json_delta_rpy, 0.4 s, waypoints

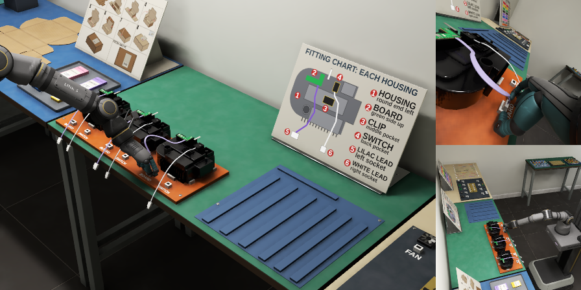R 577 -217 21, 25 -5 -97, -5 -100 3, 16, tips 14 18 90, 14 59 91, 6 36 58. Base. Camera -292 -1432 1079, 57 61 -55, 73 -69 -1

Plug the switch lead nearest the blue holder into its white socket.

{"arm": {"position": {"x": -9.0, "y": 0.8, "z": 4.6}, "rotation": {"roll": 0.0, "pitch": -0.1, "yaw": 0.0}, "grip": 0.15, "thumb": {"thumb_x": 0.0, "thumb_y": 3.9, "thumb_z": 0.0}, "index": {"index_x": -0.1, "index_y": -2.6, "index_z": 0.0}, "middle": {"middle_x": 0.0, "middle_y": 0.0, "middle_z": 4.0}}, "base": {"forward": -0.1, "left": 0.1, "turn_left": 0.0}}
